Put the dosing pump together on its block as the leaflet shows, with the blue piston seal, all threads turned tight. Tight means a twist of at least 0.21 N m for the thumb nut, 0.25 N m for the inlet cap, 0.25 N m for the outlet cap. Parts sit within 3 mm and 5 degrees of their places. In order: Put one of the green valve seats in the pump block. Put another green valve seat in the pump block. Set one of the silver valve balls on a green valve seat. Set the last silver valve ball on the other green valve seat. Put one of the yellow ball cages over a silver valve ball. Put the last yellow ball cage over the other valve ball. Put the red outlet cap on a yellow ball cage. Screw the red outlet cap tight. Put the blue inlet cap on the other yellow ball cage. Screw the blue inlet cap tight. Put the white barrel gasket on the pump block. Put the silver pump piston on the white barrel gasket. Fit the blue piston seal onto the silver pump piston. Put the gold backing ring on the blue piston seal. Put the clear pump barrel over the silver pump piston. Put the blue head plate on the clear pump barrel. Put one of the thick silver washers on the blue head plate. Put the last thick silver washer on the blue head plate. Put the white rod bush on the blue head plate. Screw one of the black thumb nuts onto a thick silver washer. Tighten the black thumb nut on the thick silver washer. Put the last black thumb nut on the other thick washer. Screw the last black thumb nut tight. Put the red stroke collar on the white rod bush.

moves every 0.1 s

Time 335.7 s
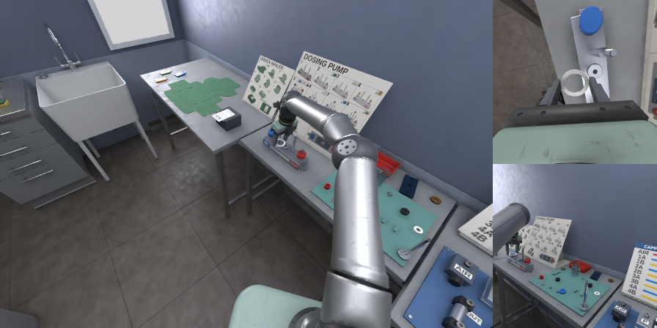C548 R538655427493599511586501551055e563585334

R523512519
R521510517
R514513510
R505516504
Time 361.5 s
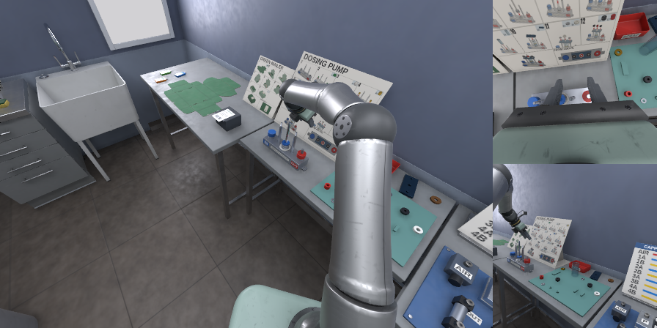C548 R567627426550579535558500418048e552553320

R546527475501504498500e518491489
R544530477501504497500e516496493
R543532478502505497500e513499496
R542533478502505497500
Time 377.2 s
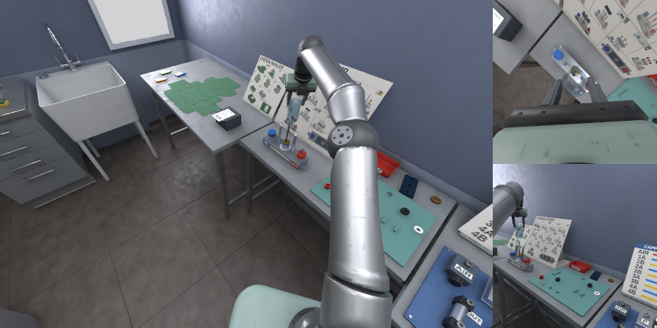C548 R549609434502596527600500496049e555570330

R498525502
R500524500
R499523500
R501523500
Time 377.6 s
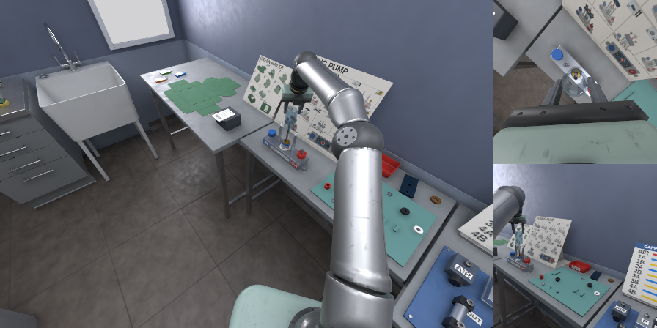C548 R548620435502596527600500496049e559570330

R500523500
R500523499
R500523499
R500523500e509507500
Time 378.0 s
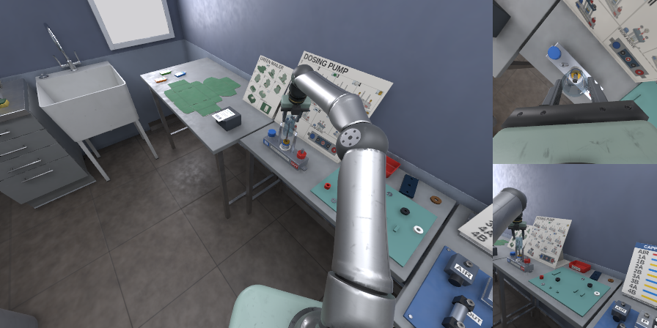C548 R548630435501596527600500496049e561571330

R500522501
R501518500
R500511500
hold
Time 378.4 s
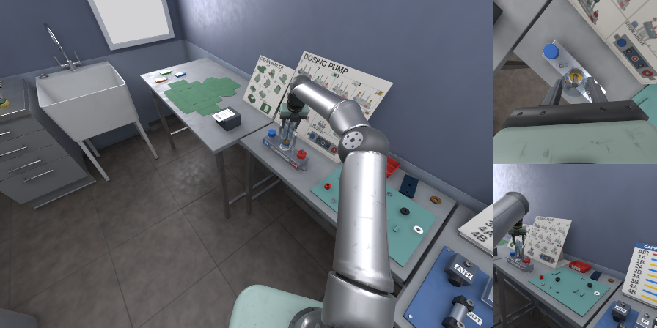C548 R548638435501596527600500496049e564574330

hold
R500500500
hold
hold
R500502499501500500500
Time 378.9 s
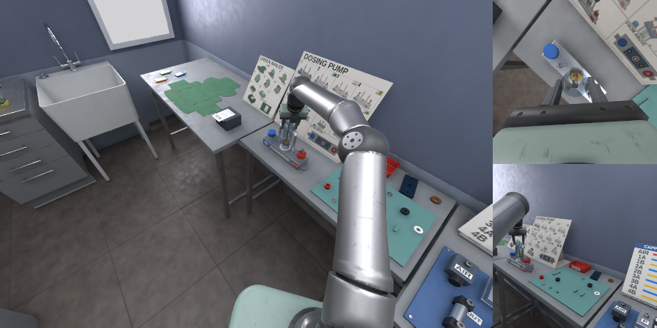C548 R548639435501596527600500496049e563574330

R500504499
R500504500501500501500
R499506500
R500506500
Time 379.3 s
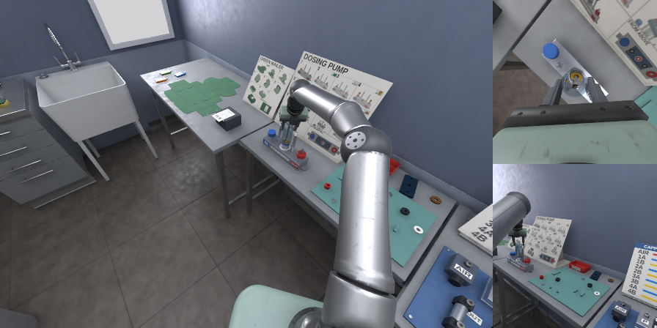C548 R548641435501596529600501496049e565574330

R500506500
R500505500
R500504500
hold
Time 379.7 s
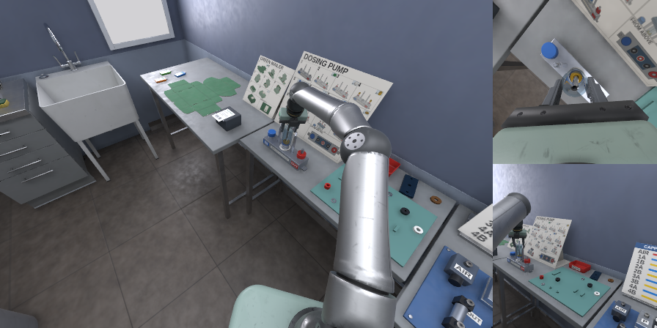C548 R548643435501596528600501496049e565575330

hold
hold
R500502500
R500506500
R500509499
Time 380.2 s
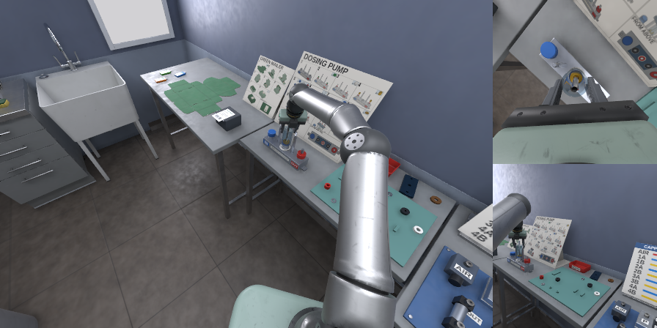C548 R548645435501596529600501496049e565575330

R500510499
R500510500
R500509500
R500506500
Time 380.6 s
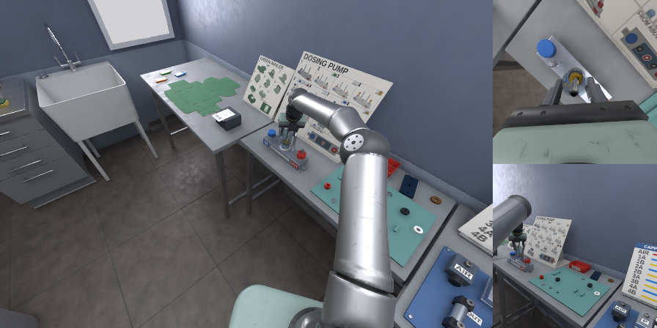C548 R548649435501596528600501496049e565576331

R500503500
hold
R500500500
hold
hold
R500500500500500500510
R500500500500500500507
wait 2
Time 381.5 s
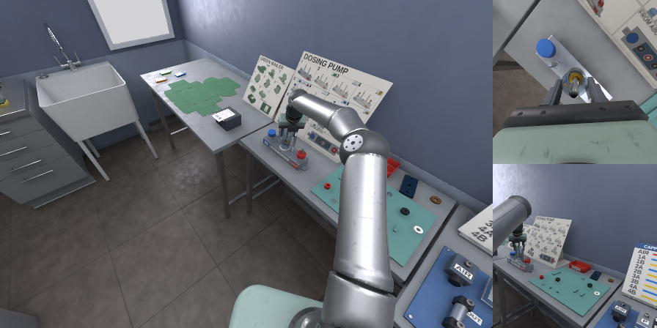C548 R548650435501596528600501496049e565577331

hold
hold
hold
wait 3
R500493500
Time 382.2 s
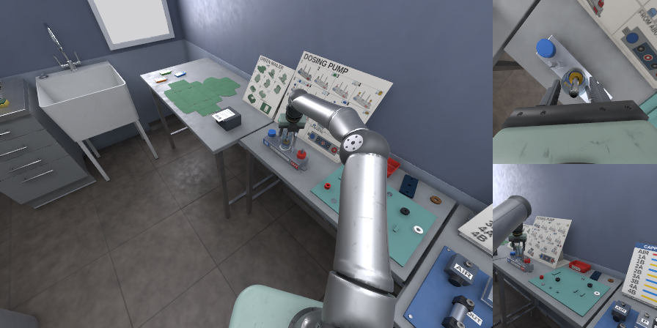C548 R548650435501596528600501496056e565577331

R500485500
R500473500
R500464499
R503464491
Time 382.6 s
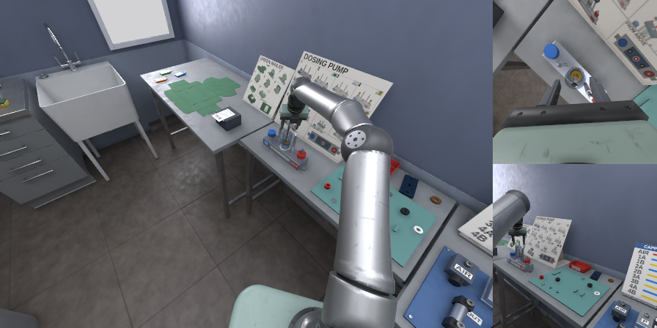C548 R548637434501596529600501496056e564573329

R509470483500500500512
R524480475500501500500e523473477
R536489470500503500500e530474472
R545496471499505500500e530479472
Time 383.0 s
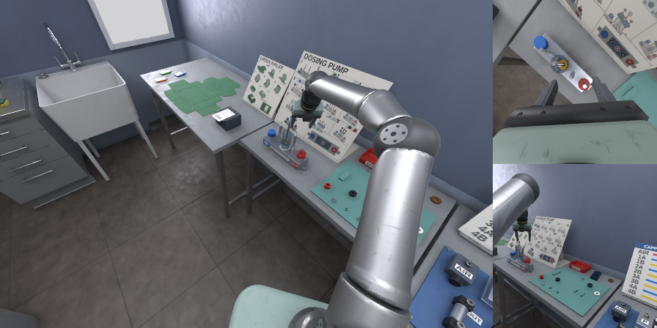C548 R560629423502596529600500493068e573560319

R548501474499506500500e527484475
R549507476500506500500e525489477
R550509477500507500500e523493479
R551510480499508500500e521497482
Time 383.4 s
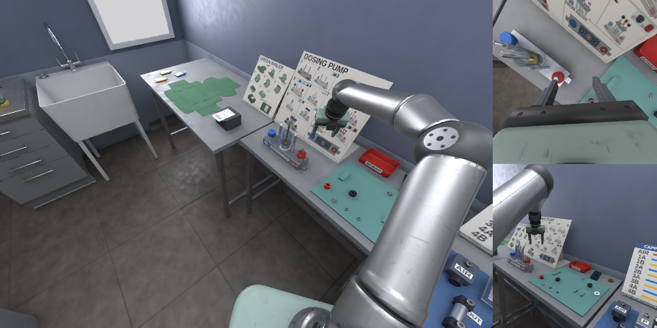C548 R579631413504596528599500484068e584555309

R551512481499508500500e520499485
R550514481500507500500e520501485
R551514482500508500500e519503486
R551515483500508500500e518506489
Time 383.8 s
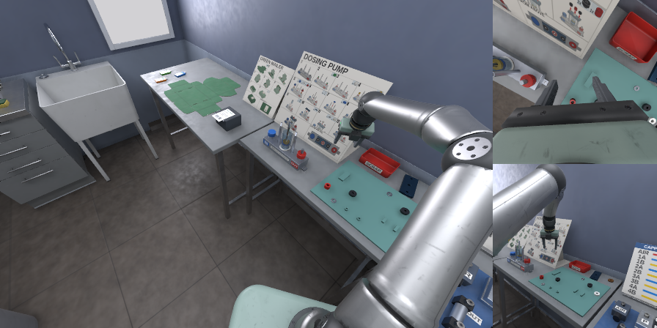C548 R602637405508596527596500472068e593555302

R551515484500508500500e518508490
R551515484500509500500e518510492
R550517484499509500500e517511493
R550518484499508500500e517514494
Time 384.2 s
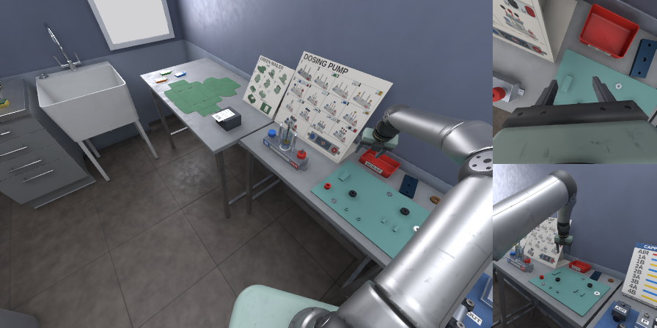C548 R628645396511596525591500458068e601560298

R551518485500508499500e517516494
R550519486500508499500
R549520486500508500500
R549520486500508500500
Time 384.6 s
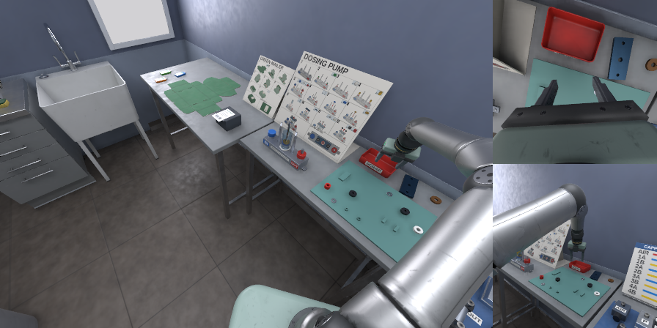C548 R650654390514596523585500447068e609568296

R550520486500507500500
R549522487500506500500
R548524487500506499500
R545525488500506499500
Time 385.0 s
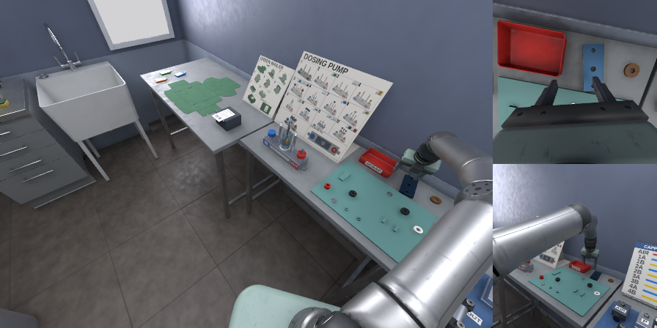C548 R669663384516596522580500440068e615581297

R540526490500505500500
R528525493
R514521497
R505511499
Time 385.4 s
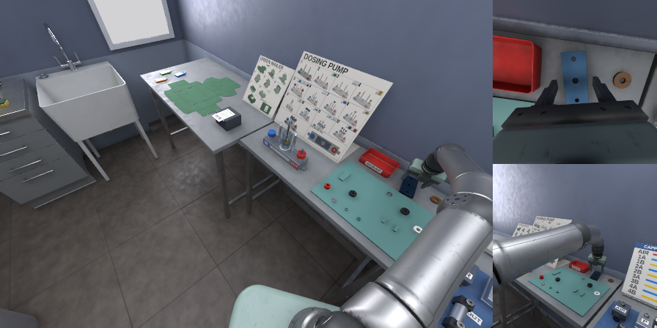C548 R682673381517596521577500437068e618595299

R501504500
hold
hold
R500506500
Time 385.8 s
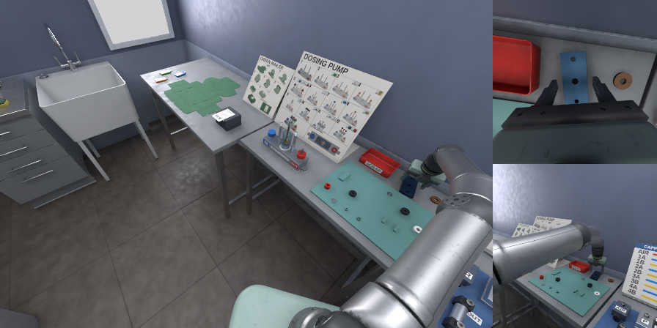C548 R682674381517596521577500437068e618596299

R500511500
R500512501e501509499
R500509501e501507497
R500506500
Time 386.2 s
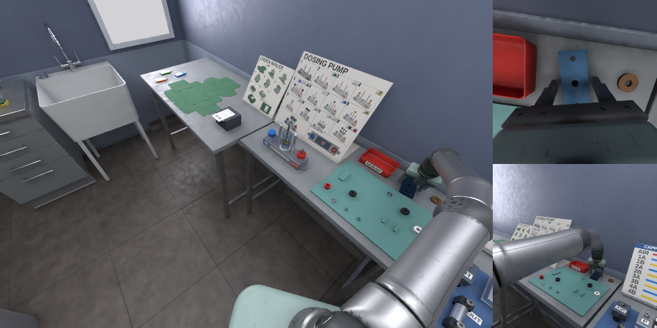C548 R682679381517596521577500437068e618599299

R500503500
R500502500
hold
R500500500500500500480
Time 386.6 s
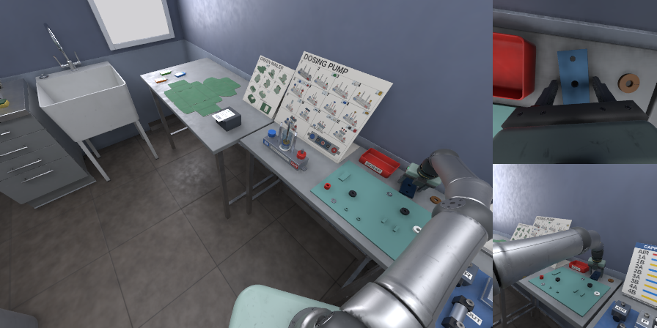C548 R682680381517596521577500437067e619600300

hold
hold
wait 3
R500494500
R499486499
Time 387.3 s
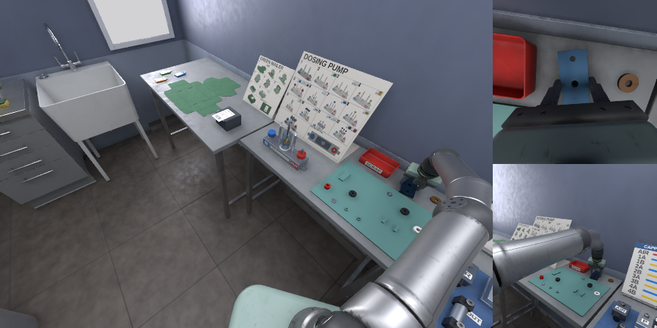C548 R682678381517596521577500437054e618600299

R493475496
R484468493
R470465496500497500500
R459467501500493500500
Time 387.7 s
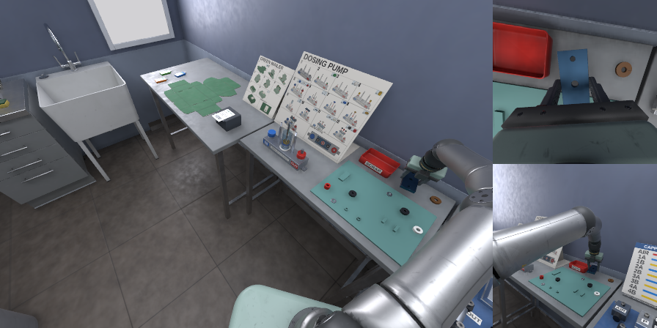C548 R672665379517596522579500439054e618583294

R453470507500489500500
R452472511500487500500e490470492
R452475514500486501500
R452477516500486501500
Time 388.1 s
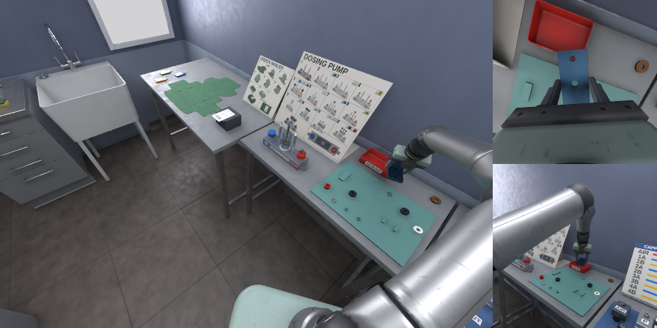C548 R651653385512596525590500456054e613569290

R451478519500485500500
R451479520500484500500
R451480520500483500500
R452481521500483500500e490495508
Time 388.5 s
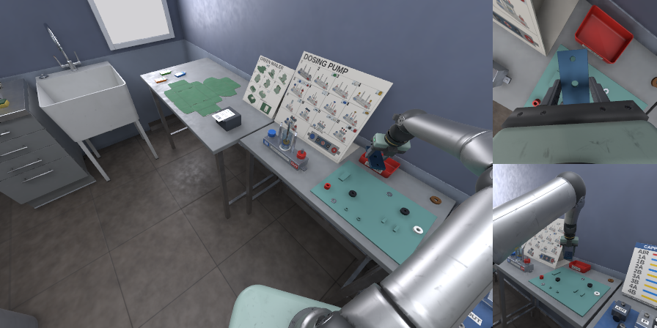C548 R629644394506596527598500480054e607562293

R451482522500483501500e491499511
R452483523500483500500e489499513
R451483523500483500500
R452484523500483500500
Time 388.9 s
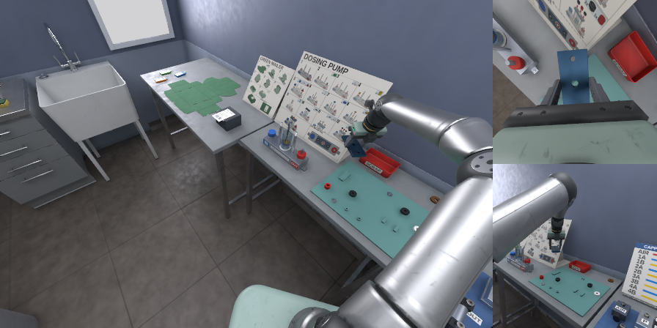C548 R607636404498596527600500506054e602561298

R452485524500483500500
R451486524500483500500
R451486524500483500500e484510522
R452486524500484500500
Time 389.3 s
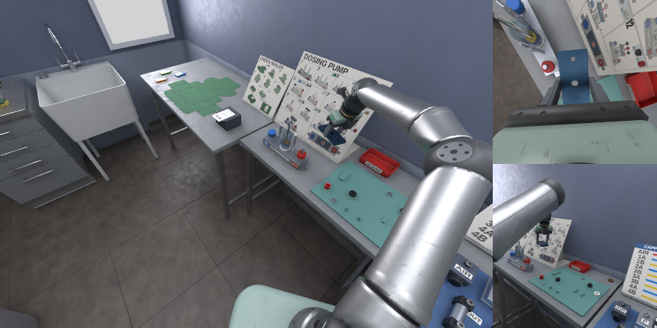C548 R588631413492596526596500530054e594564308

R452487525501485501500
R451488526501485500500
R452490526500486500500
R452492526500488500500
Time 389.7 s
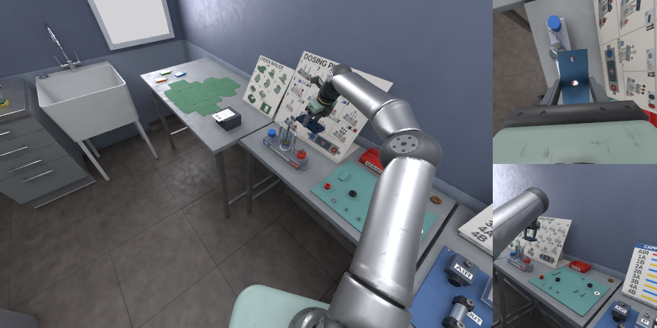C548 R564625426485596523585500553054e582570321

R454495524500490500500
R458499522500491500500
R472506516501495500500
R485511509
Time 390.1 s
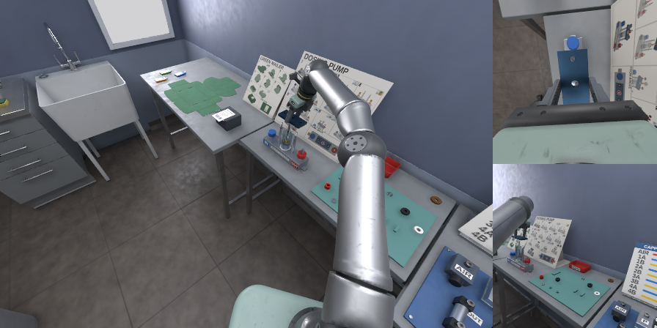C548 R549627434483596522579500561054e565578331

R496508503
R499503501500500500500
R500500500
hold
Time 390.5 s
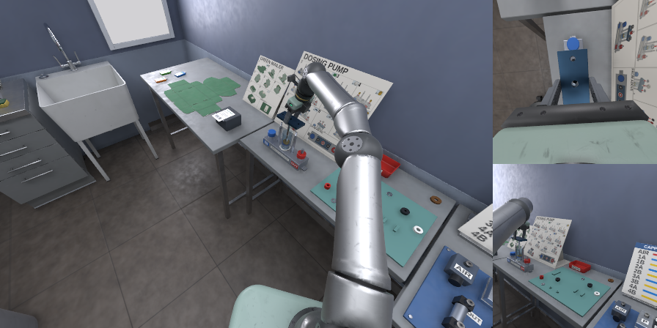C548 R548628435483596522579500561054e564580332

hold
hold
R500502500
R500505500
R501506500
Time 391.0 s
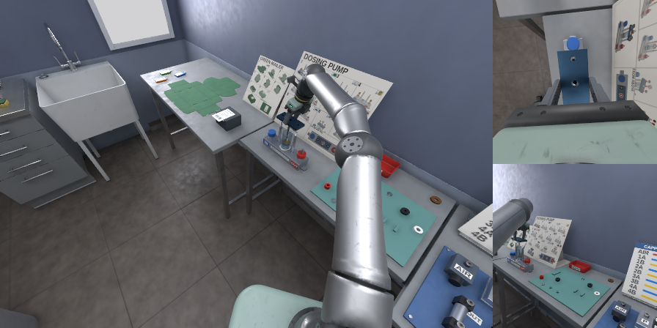C548 R548630435483596522579500561054e564580332

R500506499
R500507499
R500507500
R500507500
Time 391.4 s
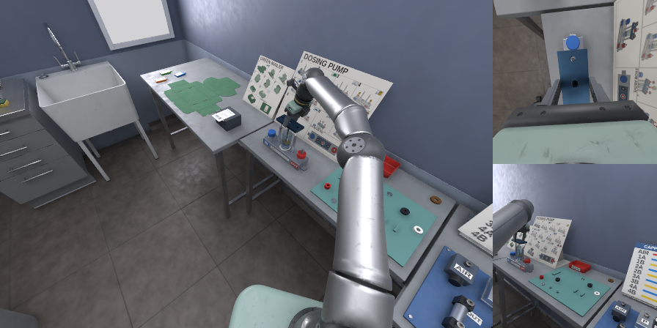C548 R548633435483596522579500561054e566581332

R500508500
R501508500
R501507500e505506501
R500505500e504505501
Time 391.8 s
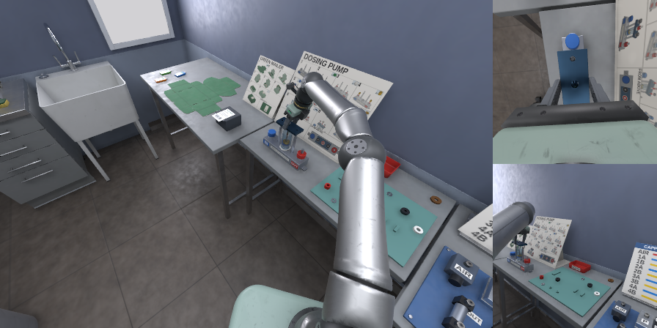C548 R548637435483596522579500561054e567582332

R500504500
hold
hold
hold
hold
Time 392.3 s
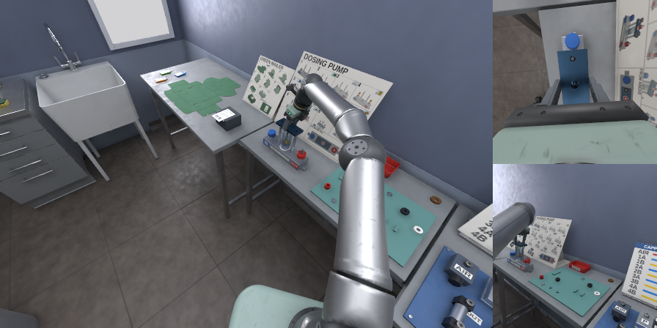C548 R548638435483596522579500561054e568583332

R500503500
R500506500
R500508500
R500508500
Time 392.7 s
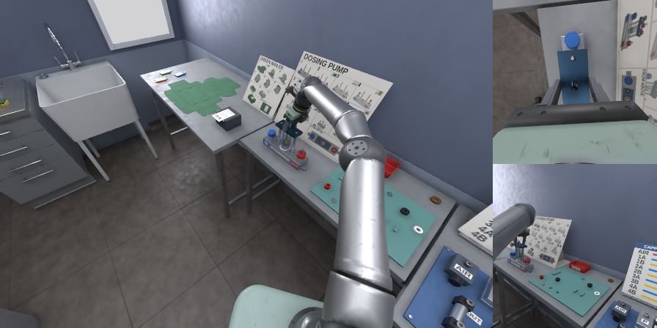C548 R548640435483596522579500561054e568584333

R500507499
R500504499
R500501500
hold
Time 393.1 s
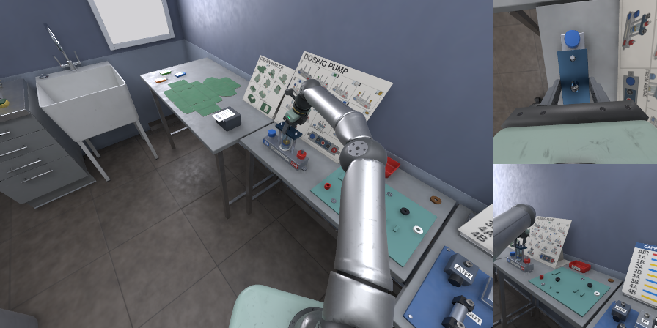C548 R548643435483596522579500561054e569584332

hold
hold
R500502500
R500505500
R500505500
